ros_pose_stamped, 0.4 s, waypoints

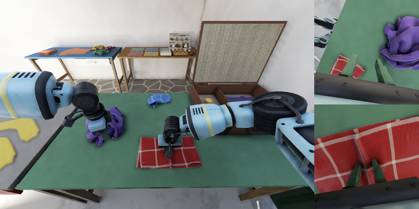R 431 -61 814, 0 1 -100, -4 100 1, 28. L 436 226 970, -1 0 -100, 94 35 -1, 45. Base. Head 0 41. Camera 169 0 1377, 75 0 -66, 0 -100 0
right_pose: {position: {x: 0.4312, y: -0.0607, z: 0.8137}, orientation: {x: 0.019, y: -1.000, z: -0.005, w: 0.002}}
right_gripper: {position: 0.0278}
left_pose: {position: {x: 0.4364, y: 0.2258, z: 0.9702}, orientation: {x: -0.569, y: -0.822, z: 0.001, w: 0.003}}
left_gripper: {position: 0.0451}
base: {forward: 0.0000, left: 0.0000, turn_left: 0.000}
head: {pan: -0.001, tilt: 0.722}

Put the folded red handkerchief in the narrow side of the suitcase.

right_pose: {position: {x: 0.4302, y: -0.0608, z: 0.8216}, orientation: {x: 0.020, y: -1.000, z: -0.005, w: 0.002}}
right_gripper: {position: 0.0317}
left_pose: {position: {x: 0.4366, y: 0.2257, z: 0.9700}, orientation: {x: -0.569, y: -0.822, z: 0.002, w: 0.003}}
base: {forward: 0.0001, left: 0.0001, turn_left: 0.000}
head: {pan: -0.001, tilt: 0.724}
